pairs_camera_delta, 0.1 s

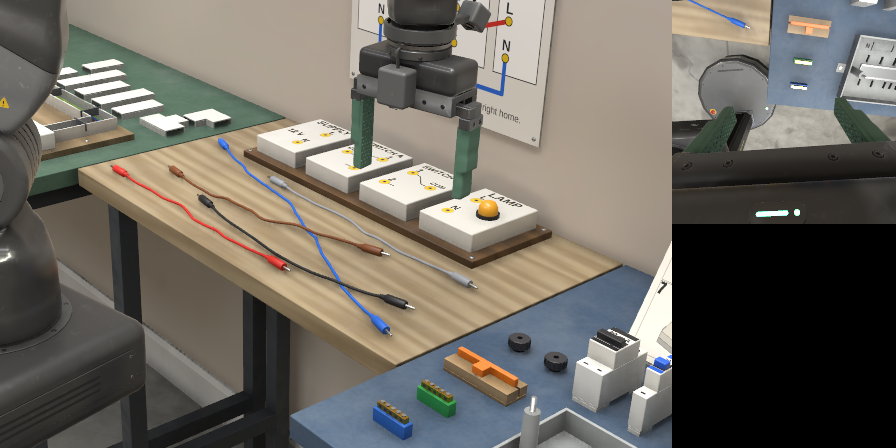R 76 -55 1108, -3 91 42, 79 28 -55, 110. Base. Camera 1473, 3 -91 -41

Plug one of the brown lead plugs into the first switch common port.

position x=-14 y=-15 z=+46 rotation rx=+0.9 ry=-6.0 rz=-3.2 grip=-40 | base forward=+0 left=+0 turn_left=+0.0
